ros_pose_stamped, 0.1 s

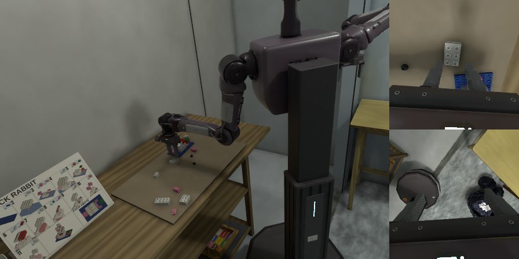R 369 -490 299, 0 0 -100, 0 -100 0, 110. L 356 533 65, 0 0 -100, 76 65 0, 42. Base. Camera -957 487 864, 89 -6 -46, -15 -98 -15
right_pose: {position: {x: 0.3689, y: -0.4905, z: 0.2990}, orientation: {x: -1.000, y: 0.001, z: 0.001, w: 0.001}}
right_gripper: {position: 0.1100}
left_pose: {position: {x: 0.3557, y: 0.5327, z: 0.0652}, orientation: {x: -0.418, y: -0.908, z: -0.002, w: 0.001}}
left_gripper: {position: 0.0417}
base: {forward: 0.0000, left: 0.0000, turn_left: 0.000}

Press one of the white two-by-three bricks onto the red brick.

right_pose: {position: {x: 0.3690, y: -0.4905, z: 0.2989}, orientation: {x: -1.000, y: 0.001, z: 0.001, w: 0.002}}
left_pose: {position: {x: 0.3443, y: 0.5375, z: 0.0559}, orientation: {x: -0.423, y: -0.906, z: -0.002, w: 0.000}}
base: {forward: 0.0001, left: 0.0000, turn_left: 0.000}
